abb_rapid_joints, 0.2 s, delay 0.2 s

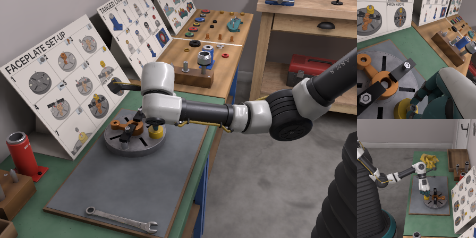R joints 22 20 82 -19 -105 88, 441 -478 79, 1 0 -100, -18 -98 -1, 1, tips 15 35 124, 17 58 125, 6 45 63, -10 42 56, -22 41 51. Torso joints 428. Base. Camera 520 268 633, -15 -80 -58, -98 19 0
MoveAbsJ [22.0,20.4,81.6,-18.6,-105.0,87.7], vmax, fine, tool0;
g_MoveTo 1.5;
Set_thumb [15.0,34.8,123.7];
Set_index [17.2,57.6,125.4];
Set_middle [6.3,44.9,62.7];
Set_ring [-10.1,42.3,56.3];
Set_little [-21.7,41.4,51.2];
Set_torso [427.7];
Set_base [0.0,0.0,0.0];

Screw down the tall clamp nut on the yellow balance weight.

MoveAbsJ [28.0,18.6,72.8,-20.9,-111.1,99.4], vmax, fine, tool0;
g_MoveTo 0.6;
Set_thumb [17.2,47.0,119.6];
Set_index [17.9,44.4,120.5];
Set_middle [6.3,44.9,62.6];
Set_ring [-10.1,43.0,55.6];
Set_little [-21.1,40.9,51.5];
Set_base [0.1,-0.1,0.0];
